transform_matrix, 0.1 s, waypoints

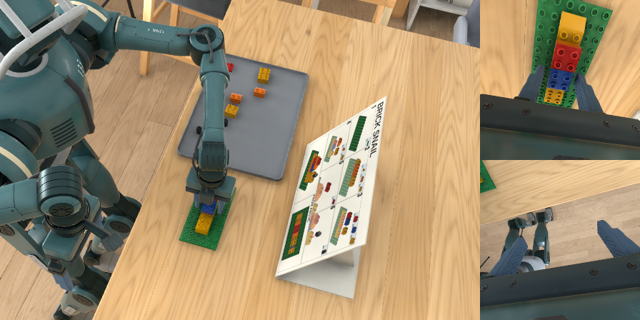R 325 -354 326, 0 0 -100, 0 -100 0, 110. L 465 -19 41, 0 0 -100, 100 2 0, 47. Base. Camera 645 -718 1241, -10 58 -81, 96 28 8
right matrix: 1.000 0.000 0.000 0.325 0.000 -1.000 0.000 -0.354 0.000 0.000 -1.000 0.326; gripper: 0.110
left matrix: -0.020 1.000 0.000 0.465 1.000 0.020 0.000 -0.019 0.000 0.000 -1.000 0.041; gripper: 0.047
base: 0.000 0.000 0.000

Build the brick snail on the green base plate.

left matrix: -0.018 1.000 0.001 0.464 1.000 0.018 0.000 -0.018 0.000 0.001 -1.000 0.056
